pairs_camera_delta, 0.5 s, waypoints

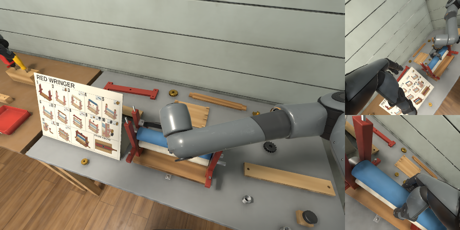R 5 104 604, -8 80 59, 27 -56 79, 44, tips 17 16 124, 26 76 125, 6 76 125, -15 77 121. L -350 -84 279, 1 63 78, -57 64 -52, 96, tips 17 13 122, 29 -106 123, 6 -107 125, -18 -107 121. Base. Head 0 50. Camera 686, 0 -64 -77

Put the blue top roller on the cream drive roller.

R: position x=+0 y=+1 z=+0 rotation rx=-0.1 ry=+0.0 rz=-0.1 grip=+21 thumb thumb_x=+0 thumb_y=-11 thumb_z=+0 index index_x=+1 index_y=+11 index_z=+0 middle middle_x=+0 middle_y=+11 middle_z=+0 ring ring_x=-1 ring_y=+11 ring_z=+0 | L: position x=+0 y=+0 z=+0 | base forward=+0 left=+0 turn_left=+0.0
